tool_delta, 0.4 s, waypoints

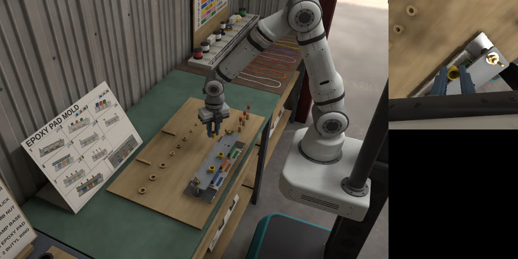R 71 880 1077, 0 100 0, 91 0 41, 20. Base. Camera 986, 0 63 78, 100 0 0

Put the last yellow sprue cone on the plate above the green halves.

R446538503499499500495
